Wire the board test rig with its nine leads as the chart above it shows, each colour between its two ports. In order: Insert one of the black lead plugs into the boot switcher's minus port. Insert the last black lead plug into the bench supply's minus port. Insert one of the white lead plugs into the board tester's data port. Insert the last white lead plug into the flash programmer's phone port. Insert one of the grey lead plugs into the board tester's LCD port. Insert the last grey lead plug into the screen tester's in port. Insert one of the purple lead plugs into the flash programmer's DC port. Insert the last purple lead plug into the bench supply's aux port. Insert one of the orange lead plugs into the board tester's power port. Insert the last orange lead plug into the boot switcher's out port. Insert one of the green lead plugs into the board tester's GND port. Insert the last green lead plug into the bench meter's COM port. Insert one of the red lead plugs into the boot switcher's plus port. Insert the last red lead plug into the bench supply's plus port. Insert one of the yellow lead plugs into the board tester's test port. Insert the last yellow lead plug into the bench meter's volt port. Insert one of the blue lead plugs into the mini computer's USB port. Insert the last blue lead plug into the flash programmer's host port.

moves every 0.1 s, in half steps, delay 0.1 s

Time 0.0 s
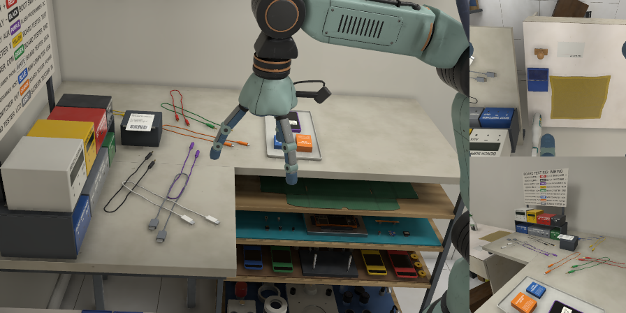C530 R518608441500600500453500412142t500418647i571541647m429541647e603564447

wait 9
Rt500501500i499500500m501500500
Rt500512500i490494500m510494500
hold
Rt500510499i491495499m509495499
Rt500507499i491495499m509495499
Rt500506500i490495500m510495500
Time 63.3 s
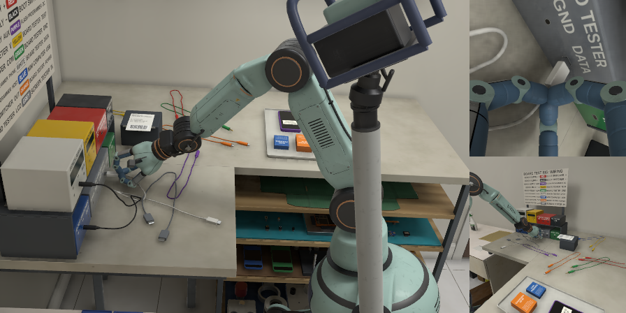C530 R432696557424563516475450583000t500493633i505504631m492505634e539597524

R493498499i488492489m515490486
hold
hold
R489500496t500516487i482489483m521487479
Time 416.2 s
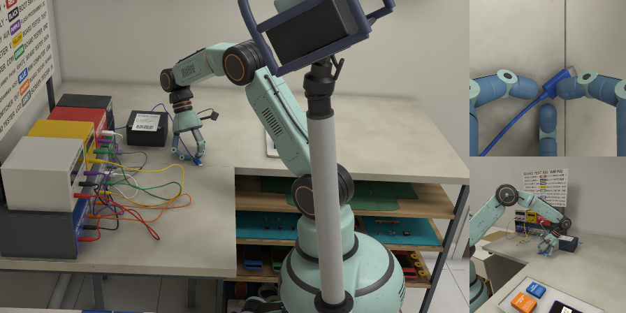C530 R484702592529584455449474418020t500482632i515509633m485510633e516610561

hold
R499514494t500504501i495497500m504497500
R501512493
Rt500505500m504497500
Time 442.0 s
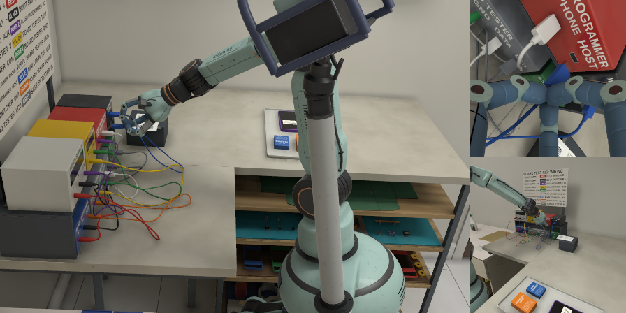C530 R434665570422563500470462588000t500492633i506503631m493506633e546585525

R489500501
R495502503
R495504503
R495504503
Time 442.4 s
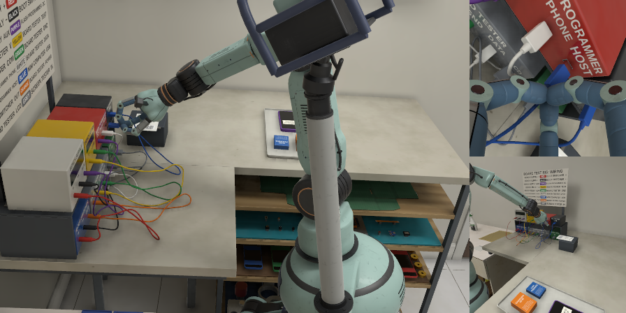C530 R432665570421561499471463588000t500492633i506503631m493506633e544585527

R494502501
R493500499t500509493i490494492m511492490
R493500499t500510493i489494491m513491489
R493498499t500511492i488493490m514491488
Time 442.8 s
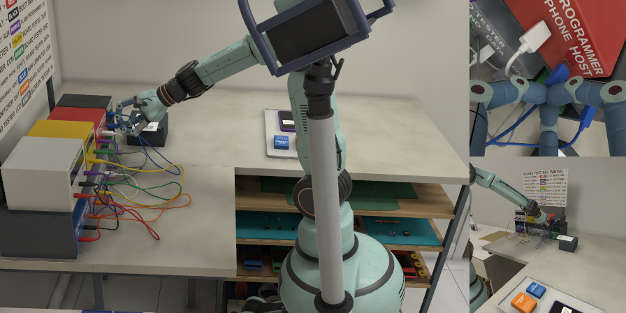C530 R432665570421561499471463588000t500492633i505503631m493506633e544585527

hold
hold
R493502499
hold
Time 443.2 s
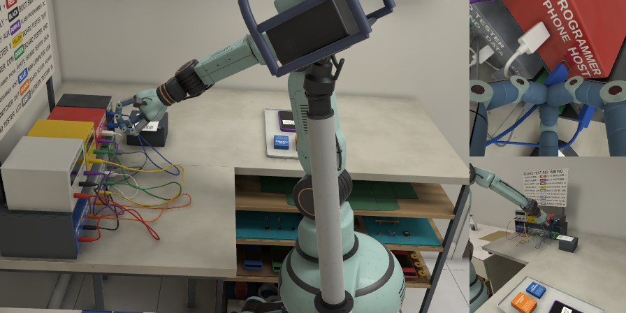C530 R432665570421561499471463588000t500492633i505503631m493506633e544585527

R490502498t500513490i485491487m517489485
R486502498t500519484i479488478m523485475
R482502500i478487477m524485474
R478502500t500520483
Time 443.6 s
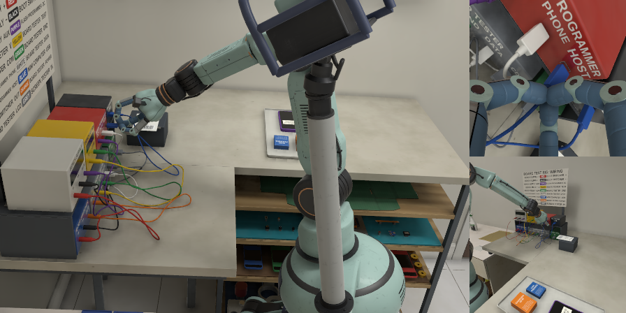C530 R431665570421561499471463588000t500492632i505503631m493506633e544586527

R475502499
R481500498
hold
hold
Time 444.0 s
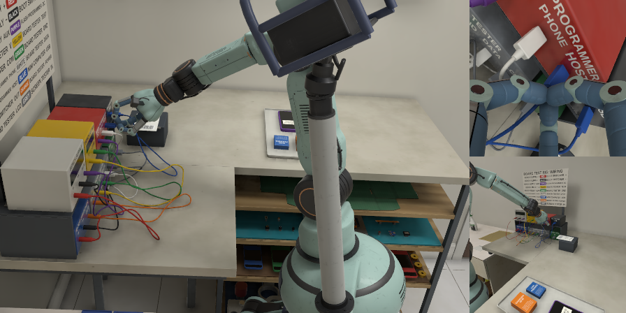C530 R430665570421561499471463588000t500492632i505503631m492506633e543586528

R491502500t500517486i481489480m522486477
R498502501t500505494i493496491m510493489
R500502500t500491499i508505500m494502498
Rt500485502i514508502m487506500
R504500500t500483503i515509503m485507501
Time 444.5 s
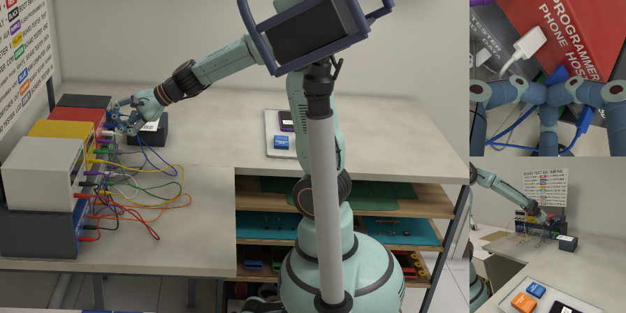C530 R430665570421561499471463588005t500488631i508504629m491506630e543586527

R512498501t500491501i510506502m491505502
R525488501502500499500i504502501
R539476498507496496500
R545470496521480492500t500501499
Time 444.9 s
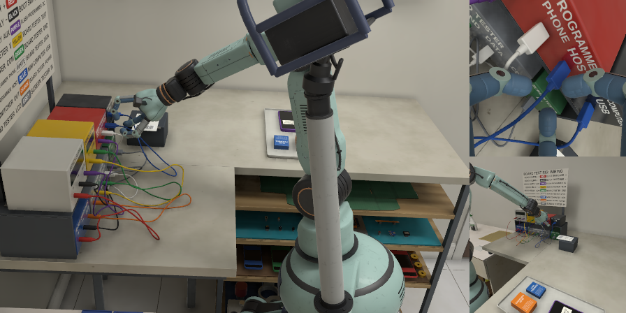C530 R434663570421561499470462588031t500476633i520512633m480512632e548584524

R541472493537466488500t500501500
R534476487546456484500t500501500
R530476480547452481500
R528480475547450477500
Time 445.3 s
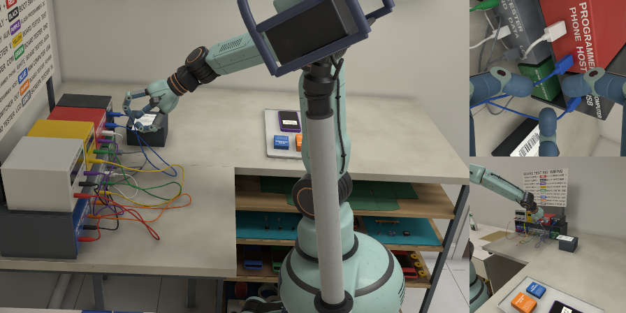C530 R443657567428569497445445563031t500477633i520511633m480512633e554583520

R522484473547448477500
R520486472545448478500
R517488471544448476500
R515488472544448476500
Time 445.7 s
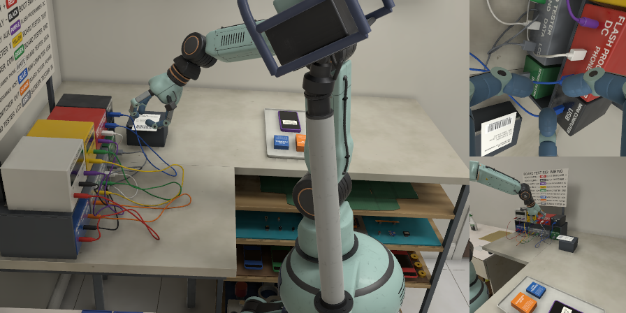C530 R448654561442581498419443515031t500477633i520511633m480512633e557583519

R515488472544450476500
R517488471546450475500
R515490472544450476500
R515490472545448473500
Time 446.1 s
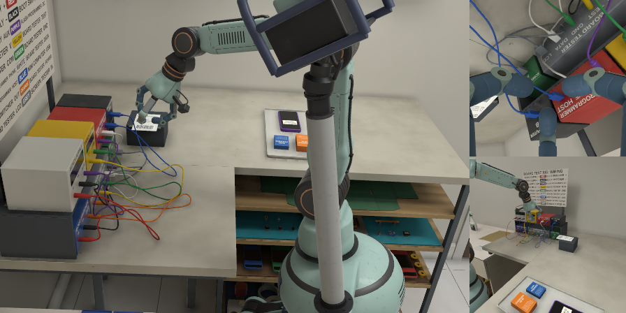C530 R452652555457590508415462464031t500477633i520511633m480512633e560582520

R516490474546450475500
R516490474546452475500
R517492471546452475500
R515492472547452477500
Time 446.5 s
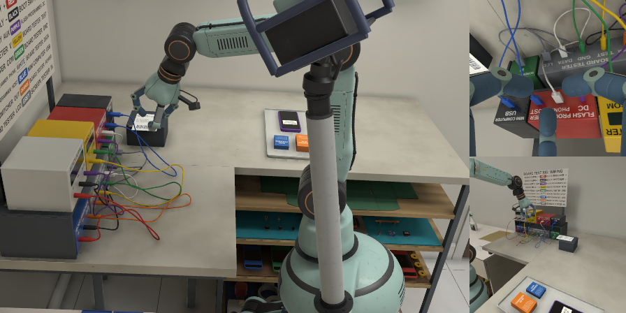C530 R456649550468591526432497427031t500477633i520511633m480512633e562582523

R518490473547452479500
R518490473549452478500
R518492473550454479500
R517494471551454481500
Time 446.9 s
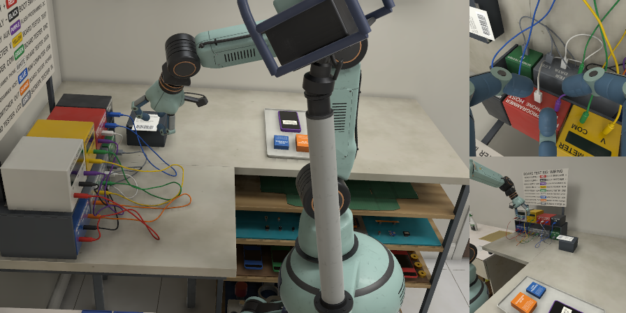C530 R460647544470583547465537414031t500477633i520511633m480512633e565583527

R521492470552454483500
R521492471551454486500
R521494471554454487500
R521492471553456489500
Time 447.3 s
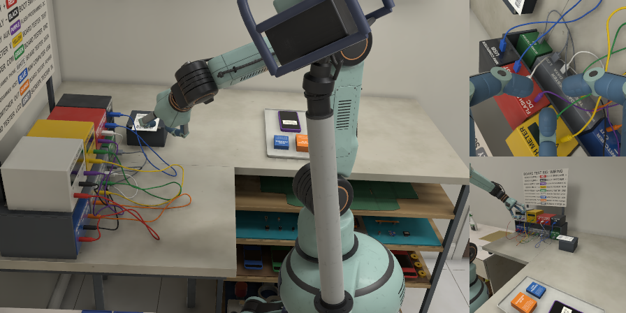C530 R464645538458564564501571430031t500477633i520511633m480512633e568583533

R521492471552456492500
R522492473546462497500
R520494477538468499500
R514496484525478501500
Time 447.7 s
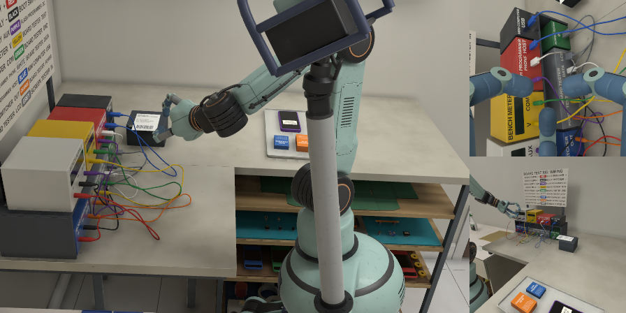C530 R468642532440541568521591464031t500477633i520511633m480512633e571585540

R508498489516486501500
R504498494
hold
R500500500500500500500
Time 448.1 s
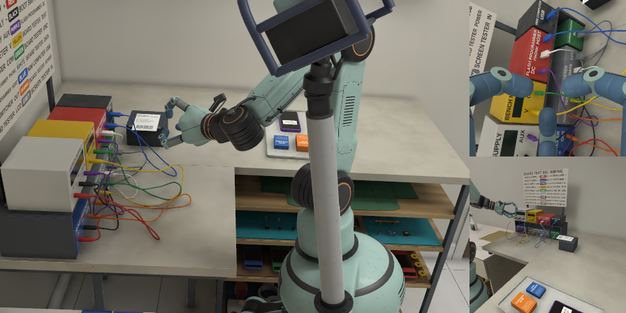C530 R470641530433534566524594476031t500477633i520511633m480512633e571585541

hold
R500500500498500501500t500506500i495498500m504498500
R503490501490502503500t500510500
R504476503481504507500t500504500i495497500m504497500
R505458502469506513500t500503500i495497500m504497500
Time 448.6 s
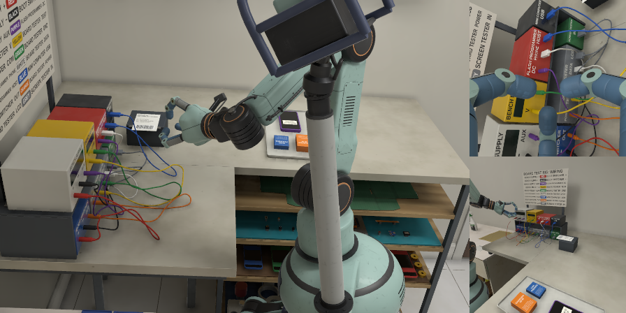C530 R470640530433536565522593471021t500484633i517510633m483510633e574586543

R509444500457508517500t500502500i496497500m504497500
R512434501446510518500t500499500i499499500m501500500
R513428503438512520500t500504497i493496495m507496496
R511426504436514521500t500500499i499499499m501500499
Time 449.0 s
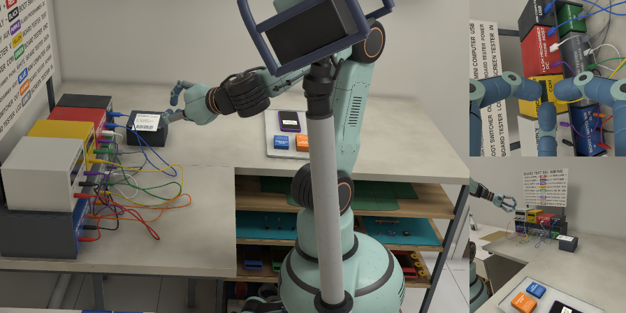C530 R472627530432549555508579439015t500484633i513507633m486508633e584589550

R512426505434516520500t500505497i493496495m507496495
R511438521439524517500t500509495i489494492m511494492
R509452540443534515500t500511494i487493490m513492490
R502486553448542508500t500497503i505504504m496503504
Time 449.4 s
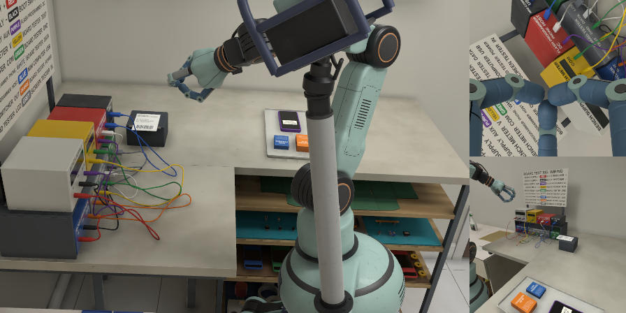C530 R474613533432562539486541410000t500491628i507502628m492504628e594591547

R497522557453548501500t500495504
R496552547452550497500m496503504
R497572530447546497500i503502502
R500580522446544500500
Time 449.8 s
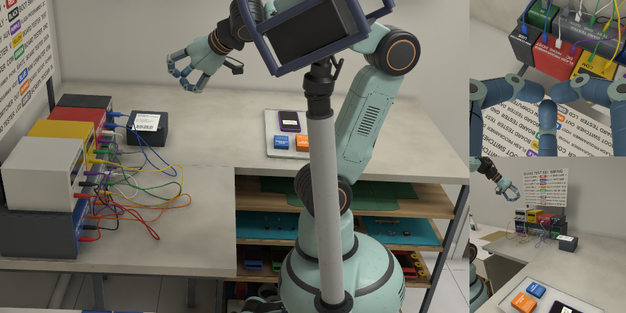C530 R474620543444575535452506412010t500487632i511507632m489507632e595587526

R500578518447546502500
R499574516449546505500
R499574516448548508500
R502572517448548508500
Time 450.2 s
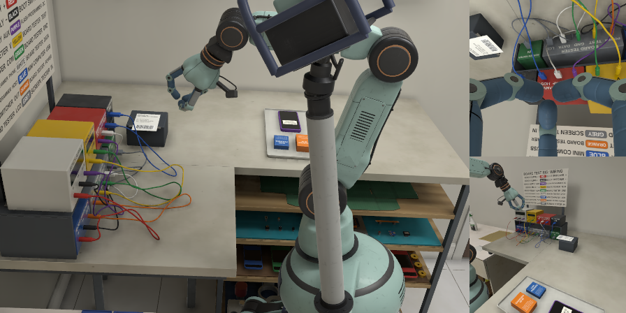C530 R474637547452585521426473439011t500487632i512507632m489507632e589585513

R500572518451548509500
R499572516452550511500
R500570513453552510500
R498570514453552510500
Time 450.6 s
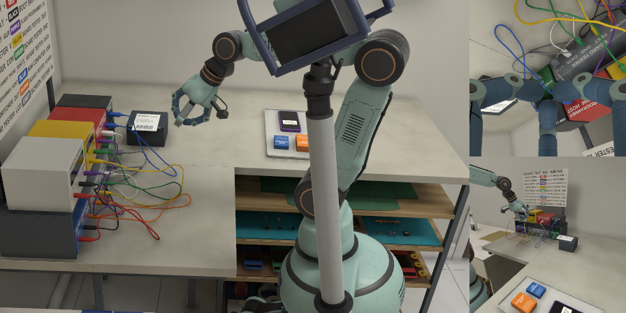C530 R474653551450586506414452485011t500487632i512507632m489507632e581584507

R492570515453550510500
R471564514453550510500
R448556513453550513500
R421538508453546517500
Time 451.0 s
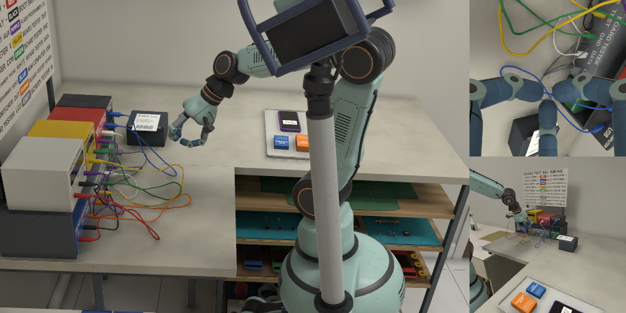C530 R470668553444583496422449536011t500487632i512507632m489507632e568582510

R403526502453546519500
R400534496453544514500
R406550491455540509500
R421560490464530504500
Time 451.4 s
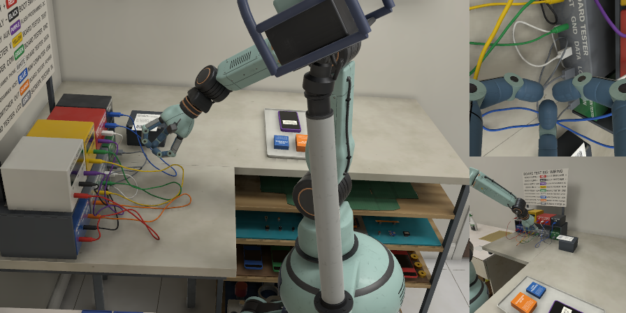C530 R450676554434574490447463576011t500487632i512507632m489507632e551584522

R443560488478518500500
R462548490489510501500
R472532494496502502500
R483518502
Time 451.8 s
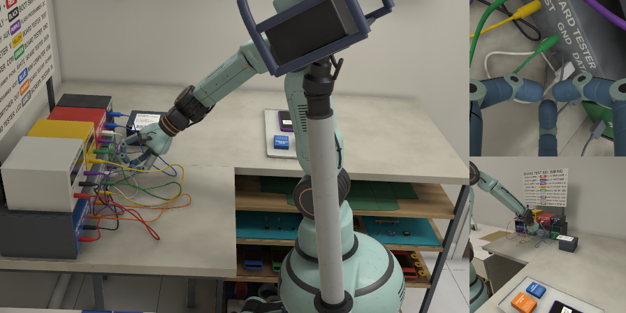C530 R438688552432573488458475587011t500487632i512507632m489507632e539587529

R491506513
R494502523
R492504529
R491506531
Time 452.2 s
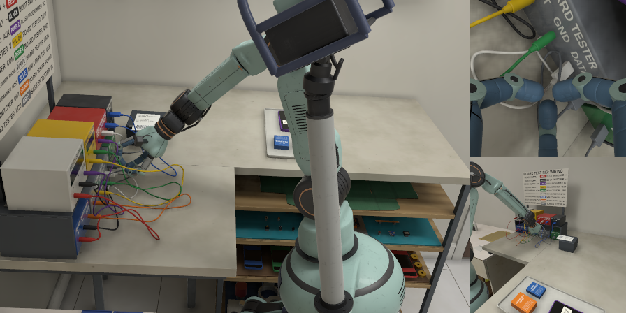C530 R436690556432572487457475587011t500487632i512507632m489507632e536588531

R492506533
R493504530
R492504529
R494504523
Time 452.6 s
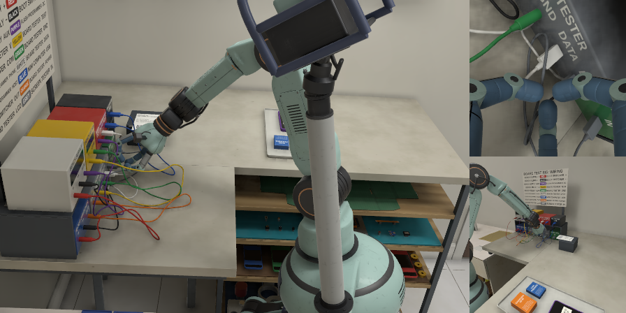C530 R434691563432572487457475587011t500487632i512507632m489507632e532590534

R494504519
R497502513
R500500504
hold
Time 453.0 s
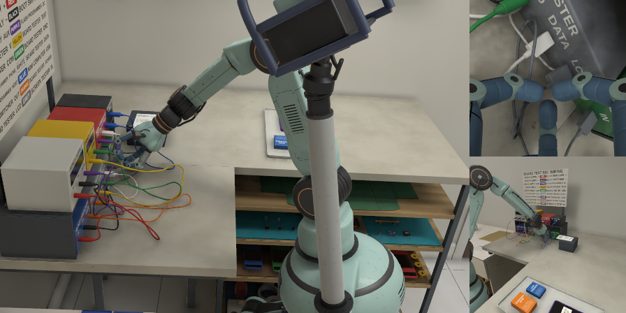C530 R433692566432572487457475587011t500487632i512506632m489507632e531591535

Ri499501501
hold
R496504500
R489508501
R485512501
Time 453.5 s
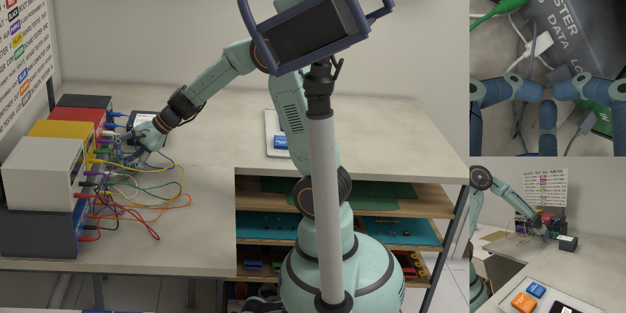C530 R433692566432572487457475587011t500487632i512507633m489507632e530591536

R485514501
R489514501i500500499
R494512501
R494510501
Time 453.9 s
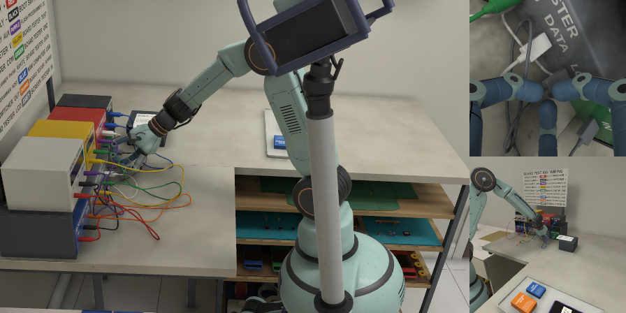C530 R430695566432572487457475587010t500487632i511507633m489507632e527593537

R493510499
hold
hold
R497502499t500501500
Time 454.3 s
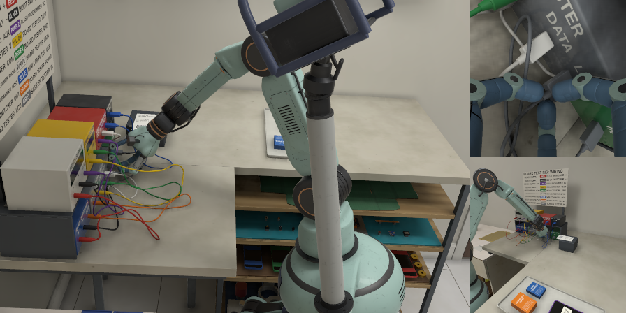C530 R429697566432572487457475587010t500487632i511507632m489506632e526594538

Rt500505500i496498500m504499501
Ri500500501
Rt500505500
Rt500500499i500499500m501501500
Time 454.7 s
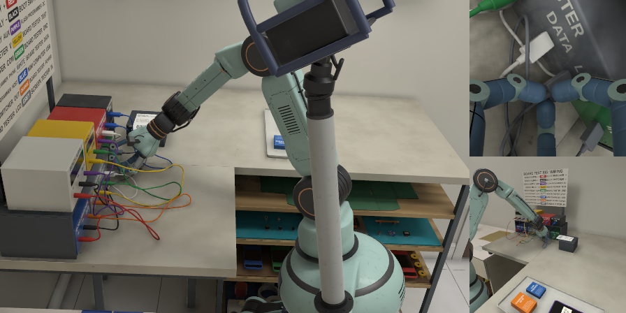C530 R429697566432572487457475587006t500490633i511507633m490504633e526594538

Rt500504497i494496496m506498496
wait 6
R502502499
R508502498
R513500500
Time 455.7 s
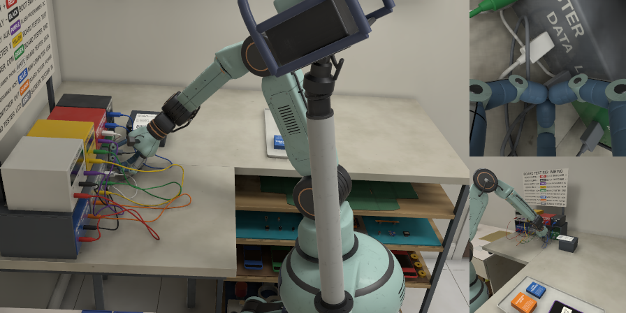C530 R430697566432572487457475587004t500491632i508505631m490505633e527593538

R518500500
R524500499t500504497i497498498m506496496
R531498500i496497498
R534496501t500504497i495497497m506496495
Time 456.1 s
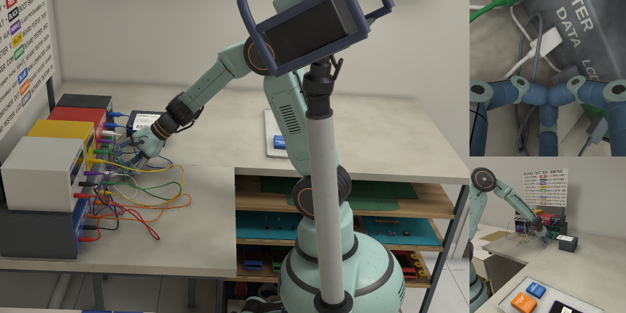C530 R434697566432572487457475587000t500493631i507504630m494505631e529592537

R529496499t500505497i494497497m506495495
R518498500t500506497i494496496m507495495
Rt500503501i498499502m502498501
Rt500503501m503498501
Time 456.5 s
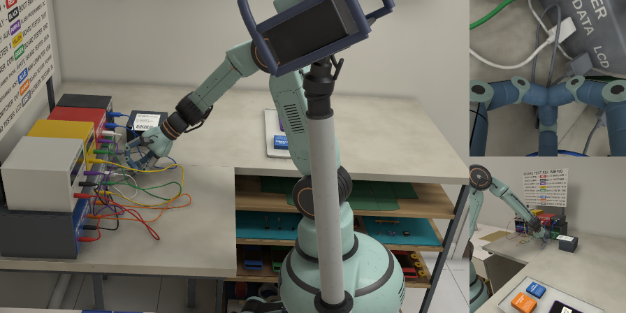C530 R439696566432572487457475587000t500493632i506504631m494504631e532591535

Rt500505500i497498501
Rt500504499i498499500m503498499
R497496499t500493498i505503499m495502498
R493488499t500493498m495502498
R488484499
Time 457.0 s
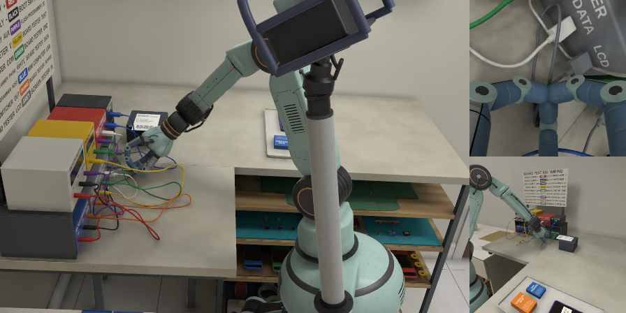C530 R439695566432572487457475587003t500490633i508505633m492505633e532590535

R487486500501502502500
R482492500502504504500
R479500499503508505500
R479504499503508505500
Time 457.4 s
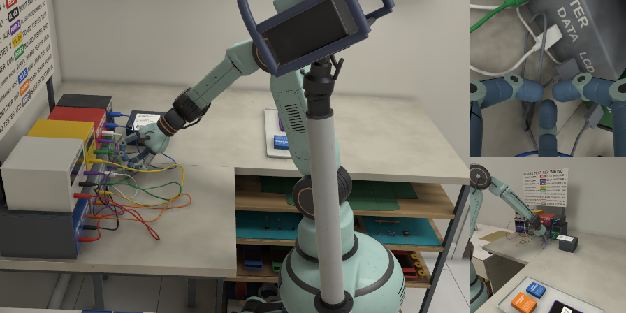C530 R435693566430571489459473587011t500487633i512507632m489507632e532591535

R479504499503508505500
R482504500503508505500
R487508500502506504500
R491512500501504502500
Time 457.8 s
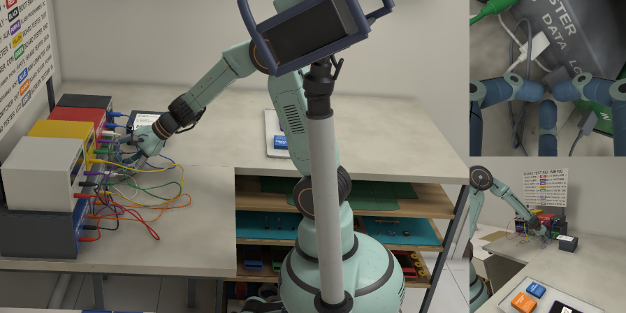C530 R431694566427569495466470589011t500487633i512507632m489507632e530591535

R494512501
R496512500
R497510499
R497508499
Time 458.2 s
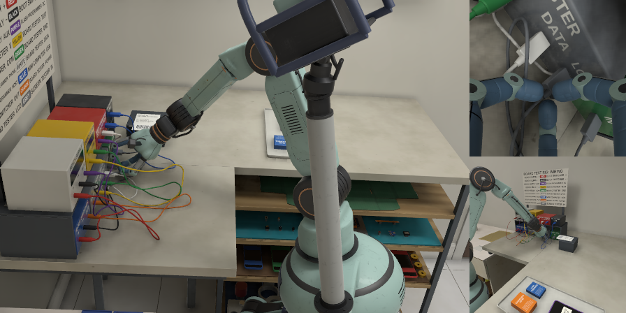C530 R430697566427568496467470590011t500487633i512507632m489507632e528592536

hold
hold
Rt500501500m501499500
Rt500505500m504498500
hold
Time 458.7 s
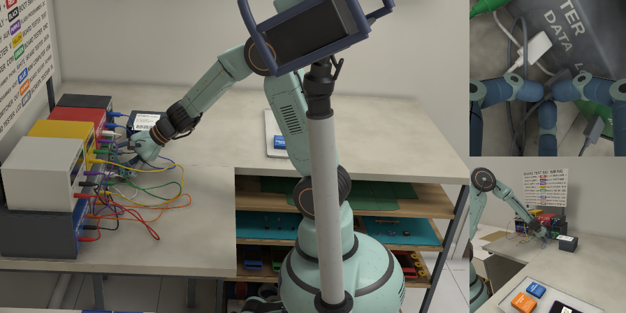C530 R430697566427568496467470589009t500488633i512507632m490506633e528593536

Rt500505500m504498500
Rt500501499m501499499
Rt500504497i495497497m505497496
hold
hold
Rm505497497
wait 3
R500502504
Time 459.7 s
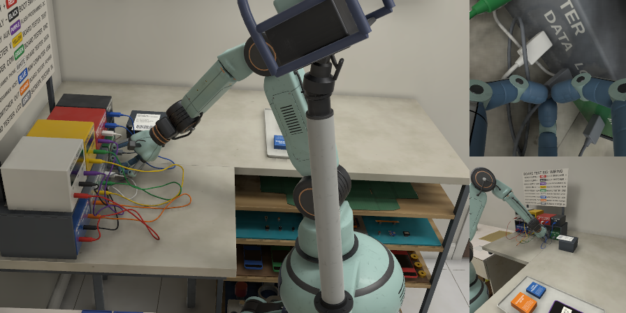C530 R430697566427568496467470589005t500491633i511506631m491505633e528593536

R502502508
R501502511
R504502512
R504502509
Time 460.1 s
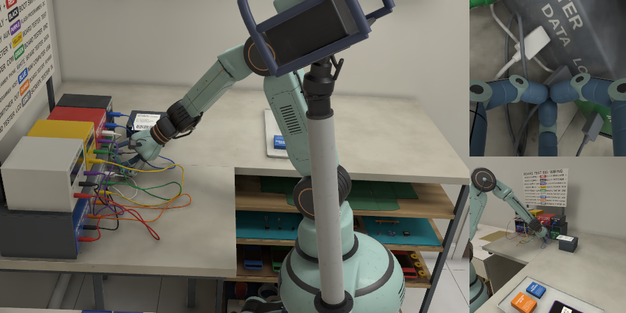C530 R430697567427568496467470589004t500491633i510505631m492505632e528593537

R505502506
R504500500m504497497
R506500495
hold
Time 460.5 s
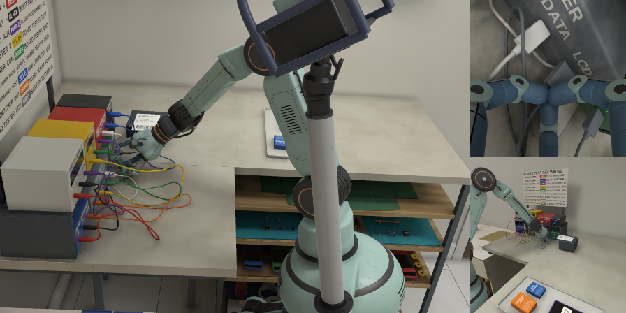C530 R431697568427568496467470589001t500492632i508505630m493505632e528593536

Rt500503498i498499500
R502500499
hold
hold
